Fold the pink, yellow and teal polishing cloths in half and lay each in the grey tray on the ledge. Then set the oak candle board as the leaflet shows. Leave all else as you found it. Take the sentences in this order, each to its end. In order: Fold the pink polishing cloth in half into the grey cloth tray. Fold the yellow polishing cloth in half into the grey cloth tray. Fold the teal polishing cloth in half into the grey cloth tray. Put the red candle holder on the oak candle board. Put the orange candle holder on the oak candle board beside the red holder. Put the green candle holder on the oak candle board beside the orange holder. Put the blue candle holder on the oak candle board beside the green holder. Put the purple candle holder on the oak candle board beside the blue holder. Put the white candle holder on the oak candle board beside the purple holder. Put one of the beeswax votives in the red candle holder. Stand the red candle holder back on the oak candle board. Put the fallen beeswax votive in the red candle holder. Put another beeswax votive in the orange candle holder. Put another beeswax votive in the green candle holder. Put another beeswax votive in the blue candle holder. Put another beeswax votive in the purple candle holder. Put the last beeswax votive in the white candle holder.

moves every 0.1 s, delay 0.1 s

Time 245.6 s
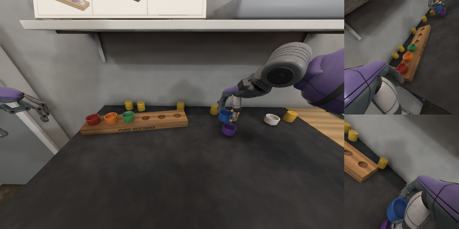C535 R548561341500600500481500598042t515517624i524575626m507574625r490543556e610523265 L393551314500600499442499418067t515494625i524413625m506412625r490460566e373529227 E500535

R455500508500495500500
R456502508500495500500
R455500507500495500500
R457500507500495501500
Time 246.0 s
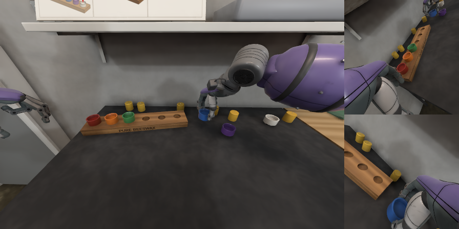C535 R529563344500600499474501597042t515517624i524575626m507574625r490543556e600522277 L393553314500600499442499418067t515494625i524413625m506412625r490460566e373529227 E500535

R456500507501495501500
R456501507501495500500e469496520
R456501507500494500500e467496519
R457500507500494500500e466496517
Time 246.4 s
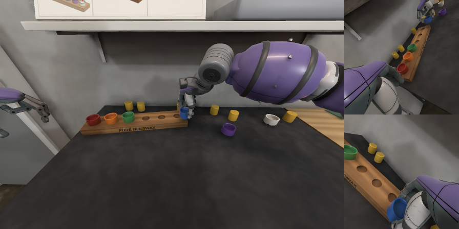C535 R510562347500600500467500594042t515517624i524575626m507574625r490543556e586520286 L393552314500600499442499418067t515494625i524413625m506412625r490460566e373529227 E500535

R457499508500495501500
R455501507500495500500
R456502507501495500500
R456502507501495500500
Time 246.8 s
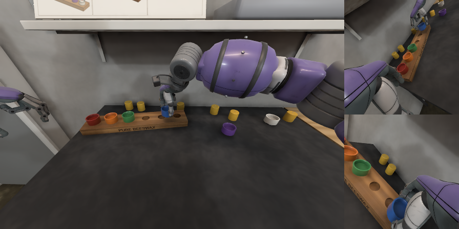C535 R489562350500600499458501591042t515517624i524575626m507574625r490543556e567519294 L393551314500600499442499418067t515494625i524413625m506412625r490460566e373529227 E500535

R458503505
R461505503500498501500
R469506502
R478506501
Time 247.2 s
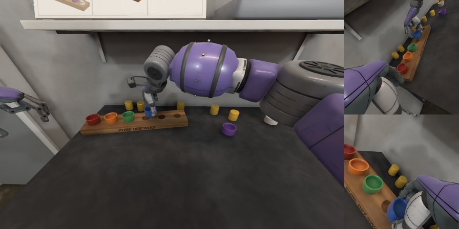C535 R474564352500600499455501589042t515517624i524575626m507574625r490543556e555520297 L393551314500600499442499418067t515494625i524413625m506412625r490460566e373529227 E500535

R487504500501500500500
hold
hold
hold
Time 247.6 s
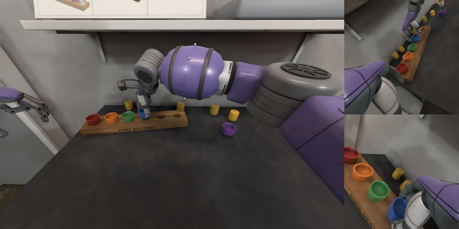C535 R469566352500600500455500589042t515517624i524575626m507574625r490543556e549521297 L393551314500600499442500418067t515494625i524413625m506412625r490460566e373529227 E500535

hold
R500501500
R500502500
R500503500
R500504500
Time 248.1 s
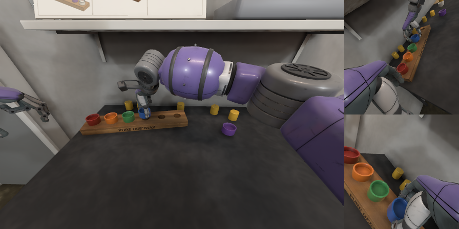C535 R470566352500600500455500589042t515517624i524575626m507574625r490543556e549521297 L393551314500600499442500418067t515494625i524413625m506412625r490460566e373529227 E500535

R500505500
R500504500
R500503500
R500503500
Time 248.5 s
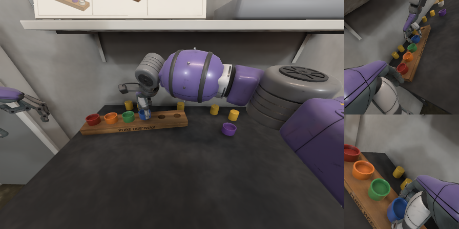C535 R470568352500600500455500589042t515517624i524575626m507574625r490543556e549522297 L393551314500600499442500418067t515494625i524413625m506412625r490460566e373529227 E500535

R500503500
R500502500
R500503500
R500503500
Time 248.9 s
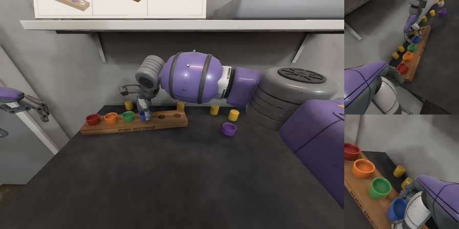C535 R470569352500600500455500589042t515517624i524575626m507574625r490543556e549523298 L393551314500600499442500418067t515494625i524413625m506412625r490460566e373529227 E500535

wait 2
R500501500t501511499i499494499m500494499
Rt500499500i500499500m500499500
Ri500501500m500501500
Rt500499500i500502500m500502500
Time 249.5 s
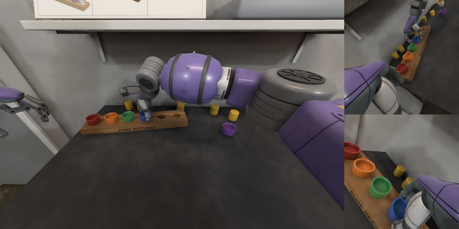C535 R470570352500600500455500589045t515515625i524575626m507574626r490543556e549523298 L393551314500600499442500418067t515494625i524413625m506412625r490460566e373529227 E500535

Rt500499500i500503500m500502500
Rt500498500i500503500m500503500
Rt500493500i500508500m500509500r500499504
R500500500t500492500i500509500m500510500r500498506
Rt500495500r500497507
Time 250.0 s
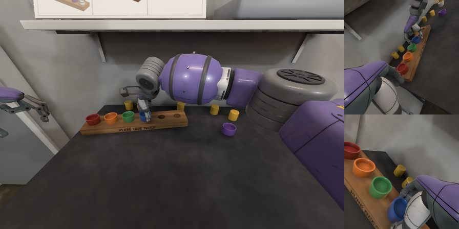C535 R470570352500600500455500589056t515510625i524582626m507581626r490542558e549523298 L393551314500600499442500418067t515494625i524413625m506412625r490460566e373529227 E500535

Ri499503500r500499506
Rr500500504
hold
Rr500500501
